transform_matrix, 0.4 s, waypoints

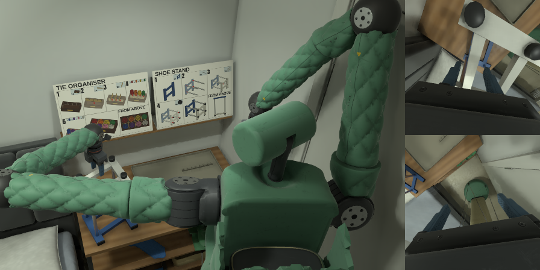R 444 -15 581, 0 0 -100, 0 -100 0, 110. L 589 626 297, 0 0 -100, -72 -70 0, 52. Base. Camera -689 285 1579, 77 -7 -64, -3 -100 7
right matrix: 1.000 0.000 -0.002 0.444 0.000 -1.000 -0.002 -0.015 -0.002 0.002 -1.000 0.581; gripper: 0.110
left matrix: 0.695 -0.719 0.000 0.589 -0.719 -0.695 0.003 0.626 -0.003 -0.002 -1.000 0.297; gripper: 0.052
base: 0.000 0.000 0.000

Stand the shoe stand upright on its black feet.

left matrix: 0.695 -0.719 -0.001 0.589 -0.719 -0.695 0.003 0.626 -0.003 -0.002 -1.000 0.278
